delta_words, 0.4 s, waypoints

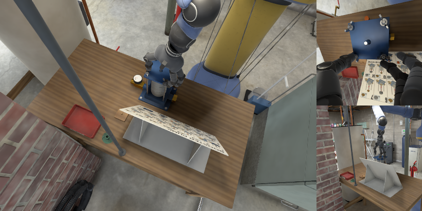R 40 642 435, -21 97 12, 82 24 -51, 92, tips 0 -50 176, 15 85 173, -15 43 178. Base. Camera 900, 5 91 42, 100 -6 0

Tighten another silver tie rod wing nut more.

R left 15 up 29 near 13 ccw 27 tipleft 1 close 15t500500500i500464504m500505500 B500500499
